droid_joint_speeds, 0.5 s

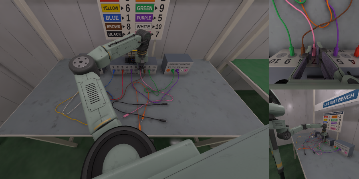R joints -18 99 87 86 -100 -95 -51, 735 -237 61, -2 2 -100, 30 95 1, 11. Torso joints 603. Base. Head -18 52. Camera 227 -23 525, 59 -19 -79, -31 -95 0

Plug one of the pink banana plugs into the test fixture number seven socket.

[-0.02, -0.01, -0.01, 0.02, 0.00, 0.01, -0.01, 0.81, 0.000, 0.000, 0.000, 0.000, 0.00, 0.00]
